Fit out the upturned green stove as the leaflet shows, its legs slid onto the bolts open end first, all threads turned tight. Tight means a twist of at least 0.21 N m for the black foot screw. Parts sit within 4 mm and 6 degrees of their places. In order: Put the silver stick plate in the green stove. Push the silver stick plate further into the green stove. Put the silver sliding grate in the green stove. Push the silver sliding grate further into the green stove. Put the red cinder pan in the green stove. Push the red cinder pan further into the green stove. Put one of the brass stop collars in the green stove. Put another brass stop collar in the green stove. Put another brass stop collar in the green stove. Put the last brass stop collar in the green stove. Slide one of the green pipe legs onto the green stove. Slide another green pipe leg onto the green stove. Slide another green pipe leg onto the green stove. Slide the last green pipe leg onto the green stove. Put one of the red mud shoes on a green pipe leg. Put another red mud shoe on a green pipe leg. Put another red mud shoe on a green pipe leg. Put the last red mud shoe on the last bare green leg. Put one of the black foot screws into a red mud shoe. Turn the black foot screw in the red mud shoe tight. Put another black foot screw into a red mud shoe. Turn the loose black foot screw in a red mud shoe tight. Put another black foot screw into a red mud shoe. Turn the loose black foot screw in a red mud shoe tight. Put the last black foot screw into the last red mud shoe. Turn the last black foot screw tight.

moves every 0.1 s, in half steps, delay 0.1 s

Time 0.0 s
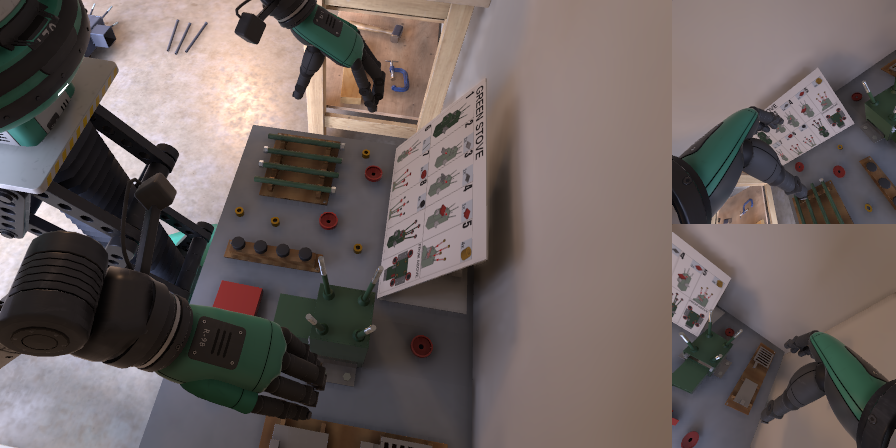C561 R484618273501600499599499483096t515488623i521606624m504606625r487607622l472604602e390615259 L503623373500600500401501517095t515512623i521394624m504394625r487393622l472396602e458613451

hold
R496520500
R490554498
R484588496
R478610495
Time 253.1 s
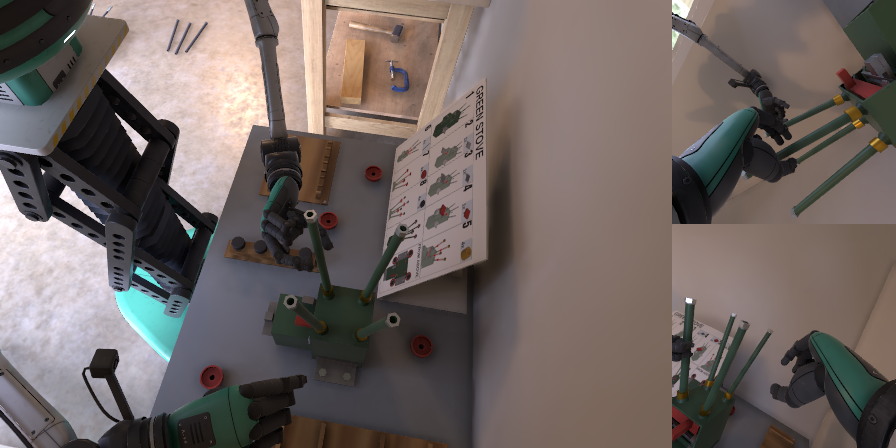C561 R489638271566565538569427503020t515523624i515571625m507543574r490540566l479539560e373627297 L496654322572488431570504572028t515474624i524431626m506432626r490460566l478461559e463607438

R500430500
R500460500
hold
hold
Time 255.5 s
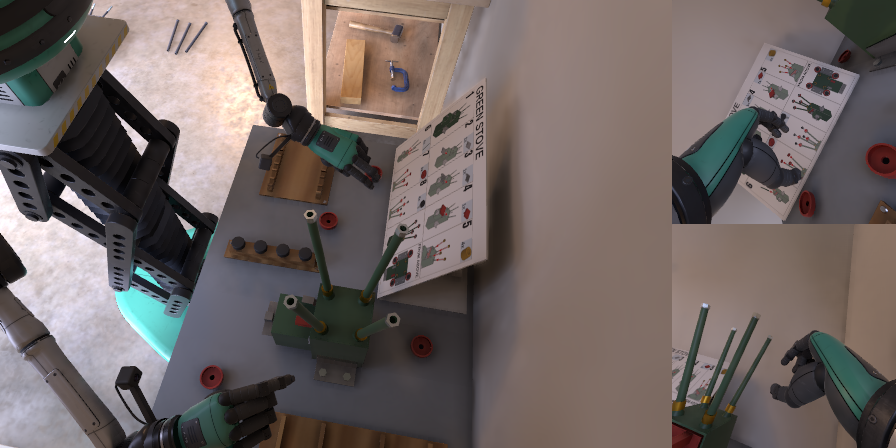C561 R486655274584530545537407492020t515523624i515571625m507543574r490540566l479539560e386632307 L520695390545589505423536553060t515491625i524416626m506416626r490460566l478461559e445616465

L544546575485458552500e532480495
L544548575485458552500e538476489
L540550569485462548500e539478477
L527546547489474532500
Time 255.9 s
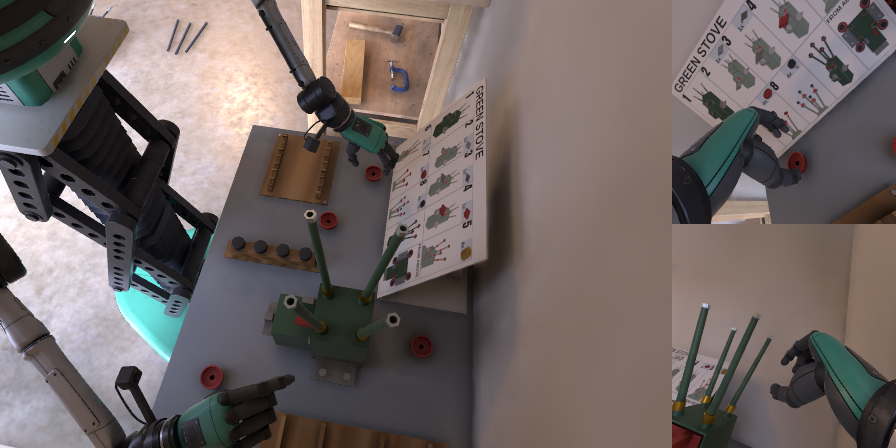C561 R486655274584530545537407492020t515523624i515571625m507543574r490540566l479539560e386632307 L528706406507600502403507524060t515491625i524416626m506416626r490460566l478461559e452611462

L513540524494486516500
L502526510498494508500
L500508502
hold
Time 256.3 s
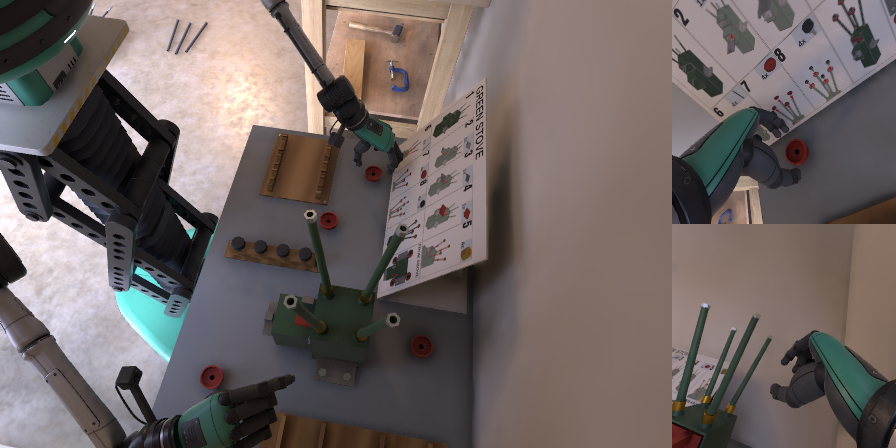C561 R486655273584530545537407492020t515523624i515571625m507543574r490540566l479539560e386632307 L529712409499600499402499518060t515491625i524416626m506416626r490460566l478461559e454612457

hold
hold
L500504502
L500510500
L498512498500500498500
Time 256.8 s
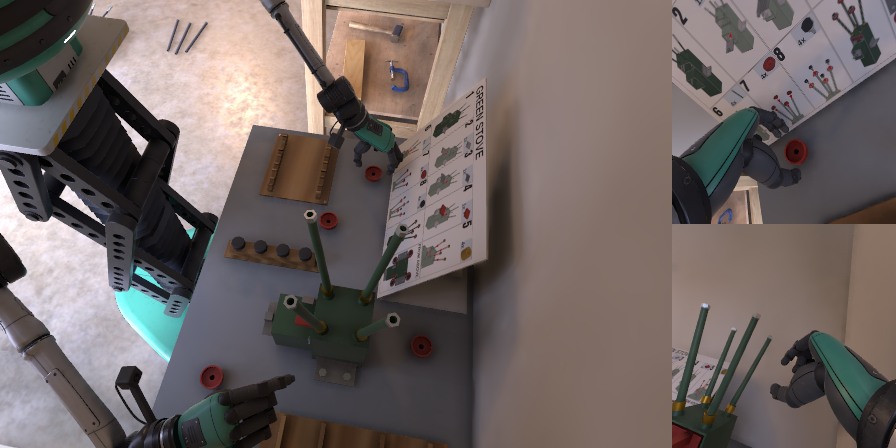C561 R486655274584530545537407492020t515523624i515571625m507543574r490540566l479539560e386632307 L529713409499600500402499518060t515491625i524416626m506416626r490460566l478461559e454612456

L498510498
L500510500
L500510500502500500500
L500512500
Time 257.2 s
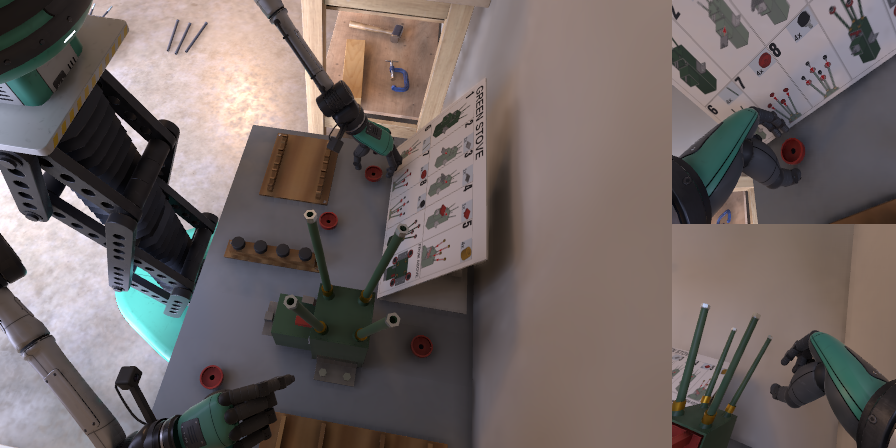C561 R486655274584530545537407492020t515523624i515571625m507543574r490540566l479539560e386632307 L529715409500600500402500518060t515491625i524416626m506416626r490460566l478461559e453614454

L498512500
L498510500
L500510500
L500510500
